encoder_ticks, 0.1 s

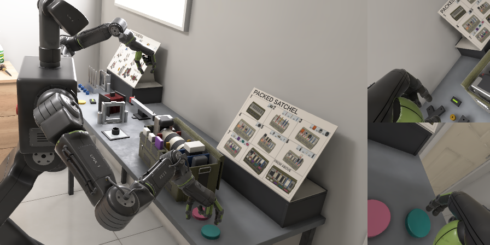R joints 40 52 -56 112 19 -86 78, 494 -297 55, 6 -9 -99, 88 -46 10, 78, tips 15 0 125, 24 93 126, 6 93 125, -10 41 66, -22 39 59. L joints 97 88 -65 121 87 -75 27, 418 355 362, 17 -4 -99, -97 15 -17, 14, tips 15 -26 124, 15 -68 125, 6 -43 74, -10 -40 66, -22 -39 59. Torso joints 429. Base. Camera 44 -1255 814, 31 87 -38, 95 -29 12
2508,2645,1406,3327,2263,1069,2931,78,15,0,125,24,93,126,6,93,125,-10,41,66,-22,39,59,3155,3048,1304,3429,3037,1200,2357,14,15,-26,124,15,-68,125,6,-43,74,-10,-40,66,-22,-39,59,429,0,0,2048

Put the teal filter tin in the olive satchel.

2528,2627,1437,3228,2336,1099,2924,78,15,0,125,23,93,126,6,94,125,-10,41,65,-21,39,59,3156,3048,1304,3428,3037,1200,2356,14,15,-27,124,15,-67,125,6,-44,74,-10,-41,65,-21,-39,59,429,0,0,2048
